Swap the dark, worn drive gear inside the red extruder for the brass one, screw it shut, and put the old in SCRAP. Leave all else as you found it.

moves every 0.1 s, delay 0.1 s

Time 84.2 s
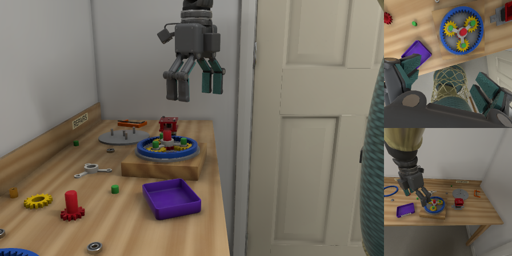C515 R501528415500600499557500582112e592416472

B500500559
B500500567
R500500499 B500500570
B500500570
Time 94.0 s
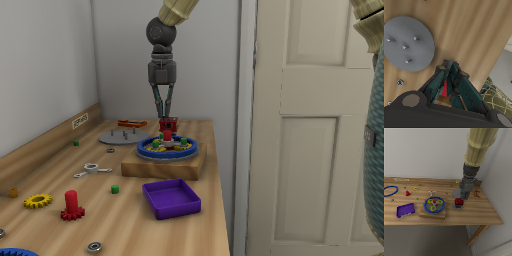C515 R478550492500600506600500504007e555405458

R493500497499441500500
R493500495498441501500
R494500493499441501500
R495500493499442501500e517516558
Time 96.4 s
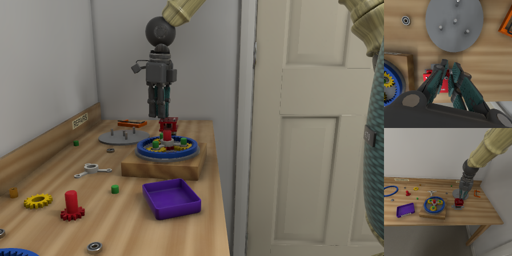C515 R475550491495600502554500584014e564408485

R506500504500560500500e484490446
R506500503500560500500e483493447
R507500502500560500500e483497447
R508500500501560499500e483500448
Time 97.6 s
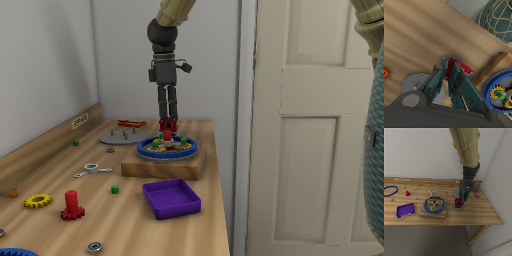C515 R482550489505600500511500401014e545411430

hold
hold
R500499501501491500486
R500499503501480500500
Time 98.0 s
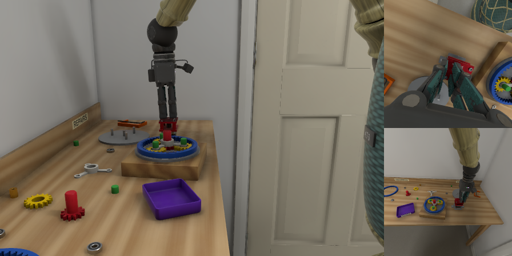C515 R482550489505600500502500400013e545411429

R499500505500463500500
R498500506500448500500e515488542
R496500506500441500500e518488549
R495500505499440500500
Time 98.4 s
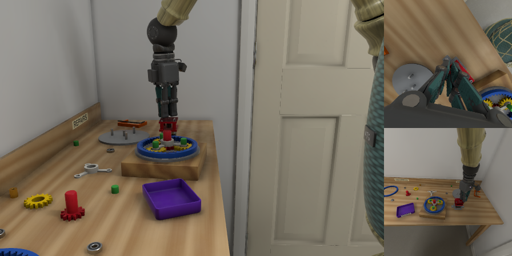C515 R481550491504600504559501420007e548408439

R494500503499440500500
R493500502500440500500
R493500500500440500500e517500553
R493500498499440500500
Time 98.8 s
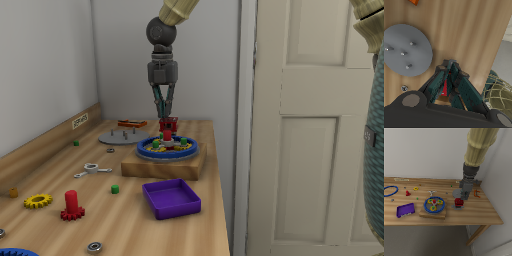C515 R478550492500600507600499508007e557405465

R493501497499440500500
R494501495499440500500
R495501494499440500500e518515559
R497501493498441500500e518519561
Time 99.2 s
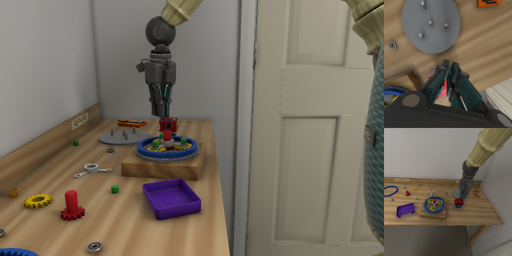C515 R475550491496600505556498583007e564409487

R498501493498441500500e517523559
R500501492499440500500e515527556
R501501492499440500500e514530554
R503501493499440500500e513532551
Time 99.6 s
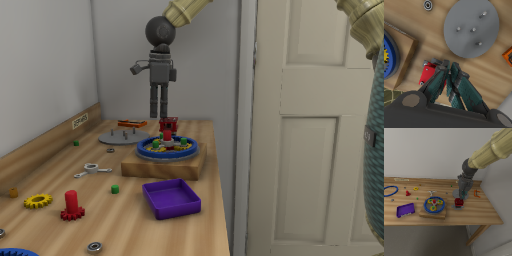C515 R475550488495600500470499595007e571419510

R504501493499440500500e512533547
R505501495499444499500e509532539
R503501497499465499500e505521524
hold
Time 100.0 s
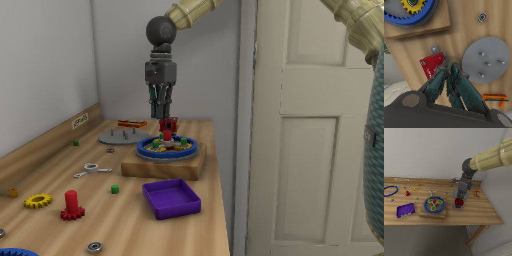C515 R476550486497600496413500550007e574430525

hold
R500501499500500500500
hold
R500501500500502500510
R499501500500509500507
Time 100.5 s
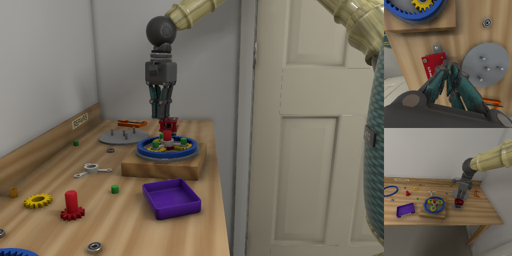C515 R477550486497600496412500548007e575431525

R498501500500519500500
R497500501500536500500
R496500503500552500500e492474467
R497500505500559500500
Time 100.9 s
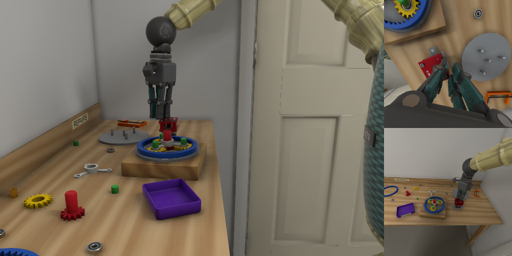C515 R476550486496600497430500572014e573426520

R498500507500560500500
R500500508500560500500
R501500507500560500500e487477450
R502500506500560500500e486480449
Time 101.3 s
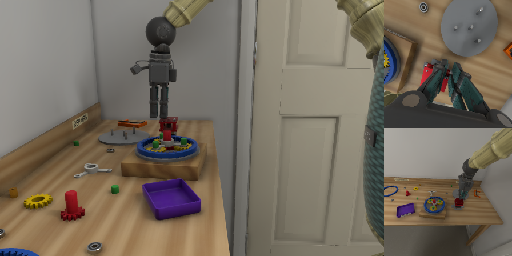C515 R475550489495600500512500599014e568414501

R503500506500560500500e484483447
R505500505501560500500e484486446
R507500503501560500500
R508500501500560500500
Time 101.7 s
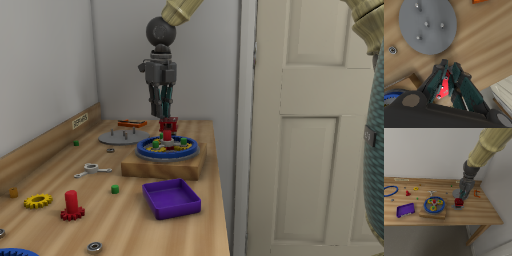C515 R476550492497600504585500552014e562407479

R507500500500560500500
R506500499500560500500e483500451
R506499497500560500500e484503453
R506499496500560500500e483506453
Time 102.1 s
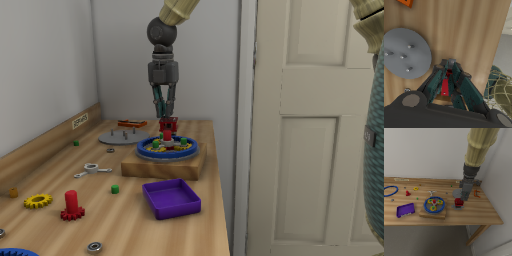C515 R480550492502600504589500455014e553405452

R505500494500559500500e483509453
R504500493500559499500e483511454
R503500494500556499500e484513458
R501500496500535500500
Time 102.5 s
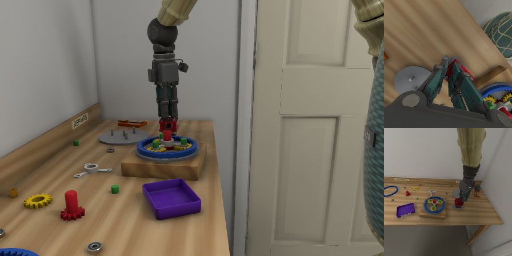C515 R481550490505600501532500405014e548409437

hold
R500499500500502500500
hold
R500500500
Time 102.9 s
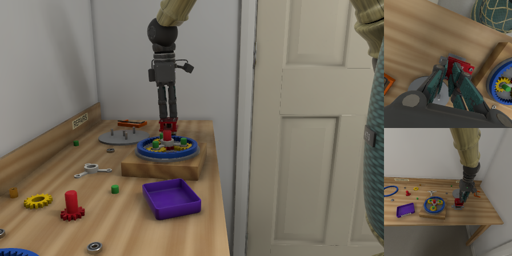C515 R482550489505600500501500400014e545411430

hold
hold
hold
R501500500
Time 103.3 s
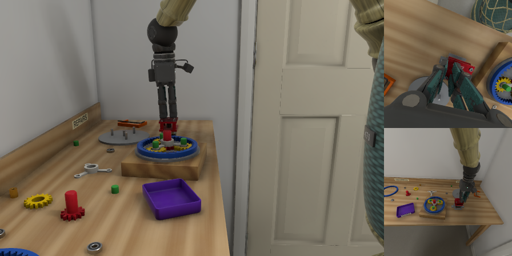C515 R482550489505600500501500400014e545411430

hold
hold
hold
R499499501500491500486
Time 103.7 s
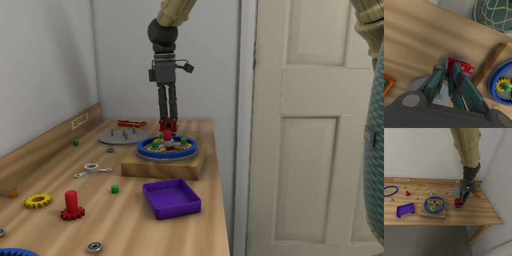C515 R482550489505600500501500400014e545411430

R499499502500480500500
R498500505500463500500
R497500506500448500500e514489539
R496500506500441500500e517489546
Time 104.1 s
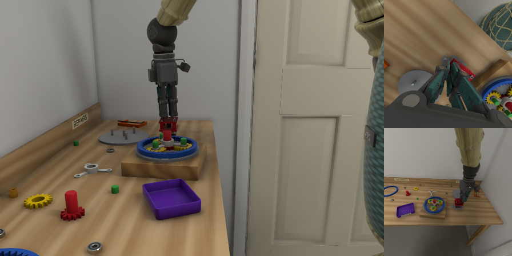C515 R481550490505600502540500409007e547409436

R495500505500440500500e518491549
R494500504500440500500
R493500502499440500500
R493501500499441500500
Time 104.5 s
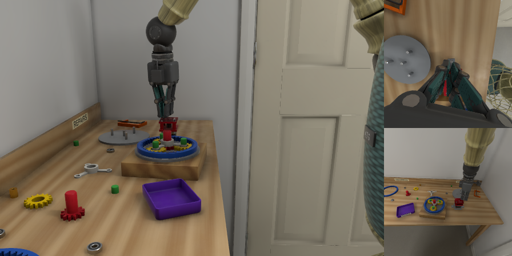C515 R479550492502600506597500475007e554405455

R493501499499441500500e518503555
R494501497499440500500
R494501496499440500500
R496501495499441500500
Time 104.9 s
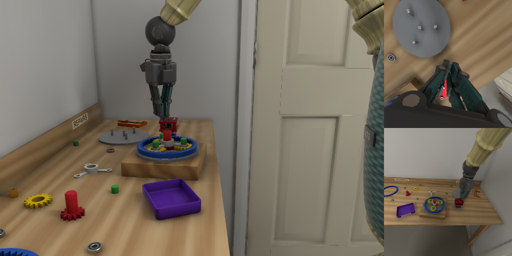C515 R476550492497600505580499560007e561406477

R497501494499441500500e518519559
R499501493498440500500e518524561
R500501493498440500500e516527558
R502501493499440500500e514530553
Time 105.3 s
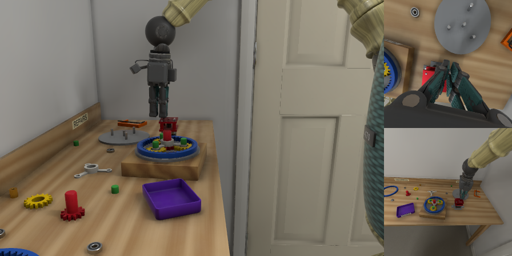C515 R474550489495600501503499600007e568413500

R503501493500440500500e513532549
R505501495499440499500e511533546
R506501496499445499500e509531539
R504501498499465500500e506521524
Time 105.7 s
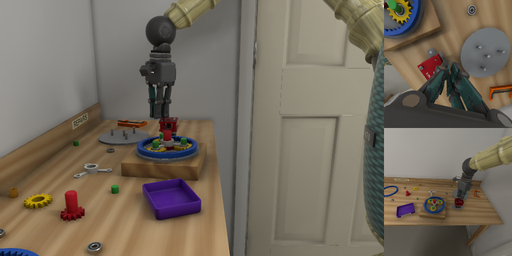C515 R476550486497600496419500558007e574429524

R502501500500487500500e502509509
hold
hold
R500501502500509499510
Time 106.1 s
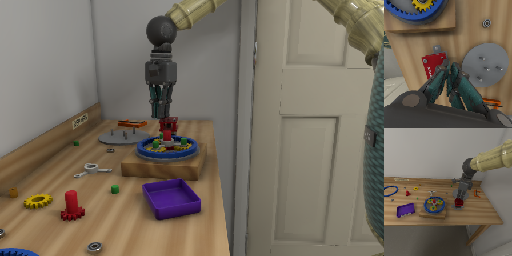C515 R476550485497600495412500548007e575431526

R499501502500520499507
R497501504500538500500
R496501503500553500500
R497500504501559500500e488470457
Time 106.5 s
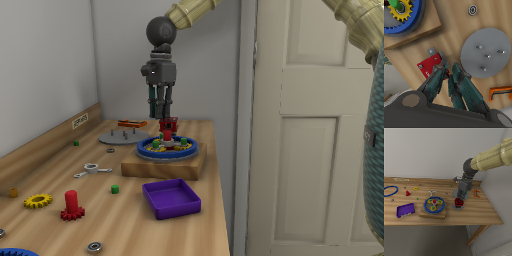C515 R475550487495600496438500579014e574427521

R497500505501560500500
R499500507500560500500
R501500507500560500500
R502500506500560500500e485480448
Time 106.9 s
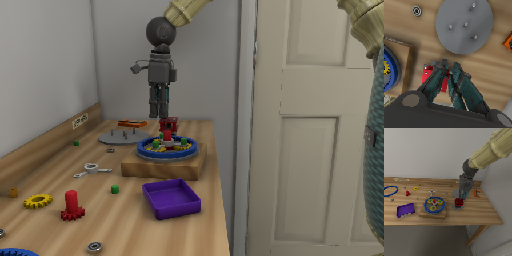C515 R475550490495600501523500597014e569414501

R504500506500560500500e485484449
R505500505500560500500e484487448
R507500504500560500500e483490447
R507500502500560500500e483493448
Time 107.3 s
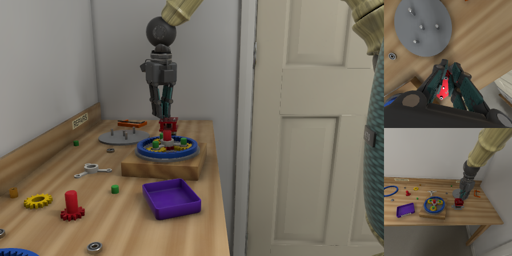C515 R476550492498600504590500543014e562407479

R507500500500560500500e483497449
R507500499500560500500e483500450
R507500497500559500500e483503451
R506500496500559499500e482506452
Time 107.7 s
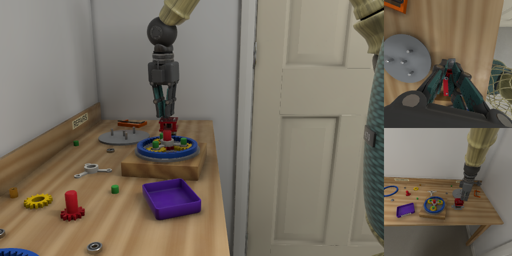C515 R480550492502600504590500456014e555405458

R505500495500560499500e482508453
R503500494501560500500e483511454
R502500493501556500500
R502500495500535500500
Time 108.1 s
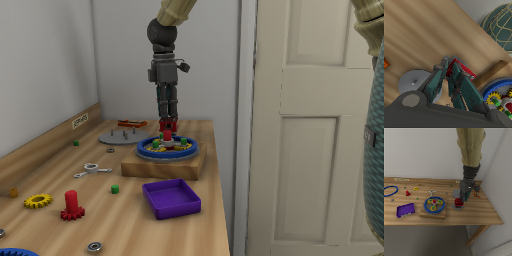C515 R481550490505600501522500402014e548408438

R501500498500512500500
R501500501
hold
hold
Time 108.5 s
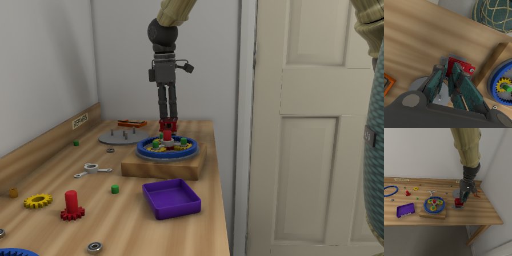C515 R482550489505600500501500400014e545411431

hold
R499500500
R499499499
hold
hold
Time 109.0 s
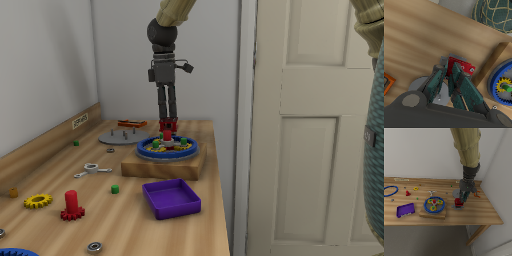C515 R481550489505600500502500400014e545411430

R500500500
hold
R500500500500496500486
R500500501500488500500
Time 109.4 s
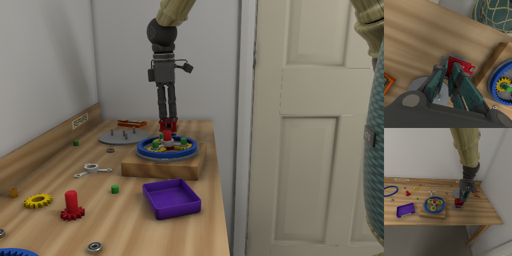C515 R481550489505600500502500400014e545411430

R500500503500473500500
R499500506500455500500
R497500507500444500500e516489545
R496500506500440500500e517490550
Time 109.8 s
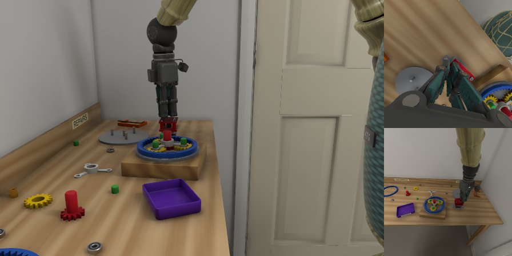C515 R481550491504600504560501420007e550407443

R494500505499440500500e517493550
R493500503499440500500e517497550
R493500502500440500500e518500552
R492500500500441500500e518502553
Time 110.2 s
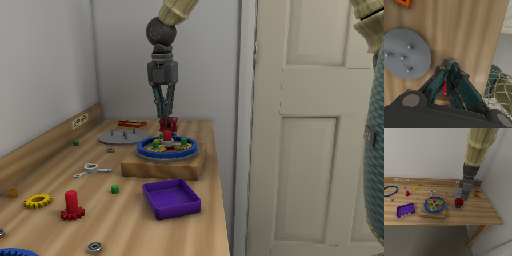C515 R479550492501600505599499486007e555405459

R493500499499441500500
R493500497499440501500
R494500496499440501500
R495500494499440500500e517517557
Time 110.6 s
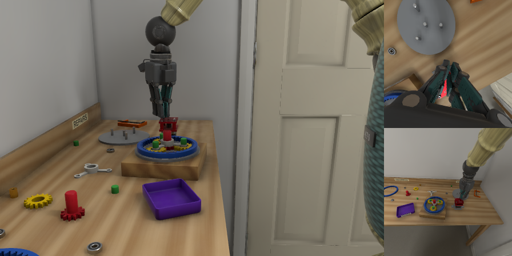C515 R476550491497600504573499568007e562407480

R496500493499440500500e517521558
R498500493499440501500e516524556
R500500493499441501500e515527554
R501500493499440500500e513531551
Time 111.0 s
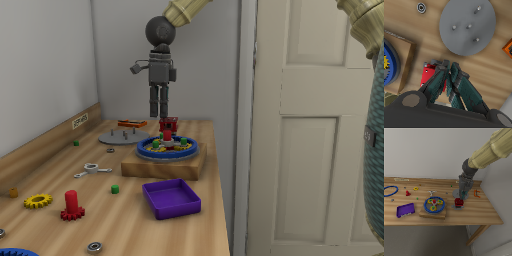C515 R475550488495600501492499600007e569415503

R503500493499441500500e512533547
R504500494499442500500e510533542
R504500495499453500500e507527532
R502500497499476500500
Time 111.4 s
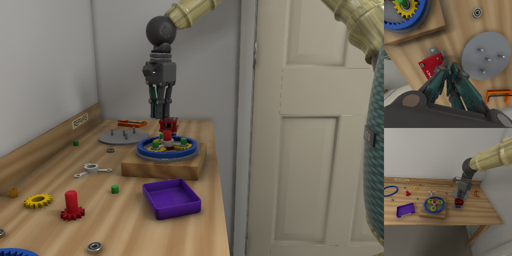C515 R476550486497600497419499559007e574428522

hold
hold
R499500500500509500510
R497500500500520500507
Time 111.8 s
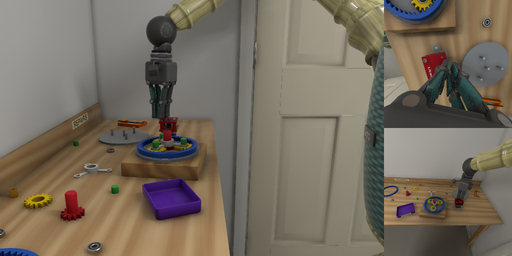C515 R476550486497600496415500552007e575430525

R496500501500537500500
R496501503500552500500e492475467
R498499506500559500500
R499499507500560500500
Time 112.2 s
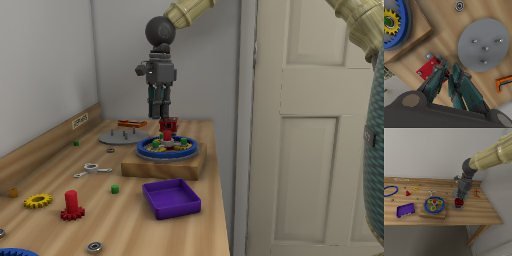C515 R475550487495600498457500590014e572424517

R500499507500560500500
R501500506500560500500e486476450
R502499506500560500500e485479450
R504500506500560500500e484482448
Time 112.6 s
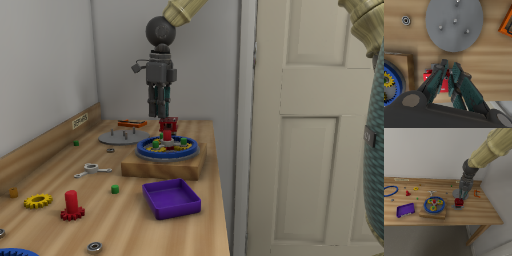C515 R475550490495600502544500590014e567412496

R506500505500560500500e484486447
R506500503500560500500e484490447
R507499502500559500500e483493448
R507500501500560500500e483496449
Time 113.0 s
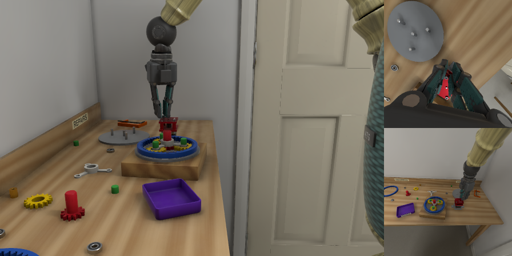C515 R477550492499600505598500521014e561406474

R507500499500560499500e483500450
R507500497500560499500e483503451
R506500495501559500500e483505452
R505500494501559500500
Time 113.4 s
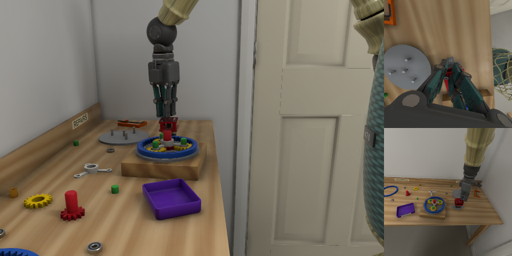C515 R480550492503600504577500437014e553405453

R504499493500560500500
R502499494500556500500
R501500496500535500500
R500500498500512500500
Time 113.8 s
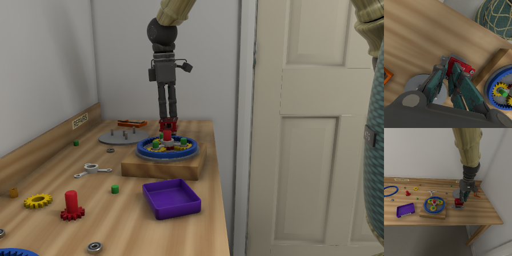C515 R481550489505600500503500400014e545410431

hold
hold
R500500501500491500486
R500500502500480500500
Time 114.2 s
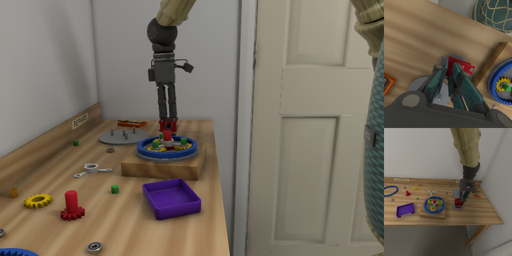C515 R481550489505600501506500400010e545410431

R499500505500463500500e511491530
R498500506500448500500e516489542
R496500506500441500500e517490547
R495500506500440500500e517492548
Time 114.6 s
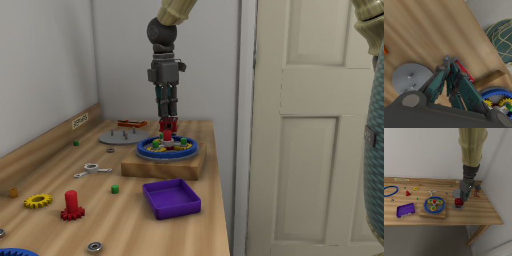C515 R481550491504600503560500420007e549407442

R494500504500440500500e517495550
R493500503499440500500e518498551
R493500501499441500500e517501552
R493500499500441500500e518504554
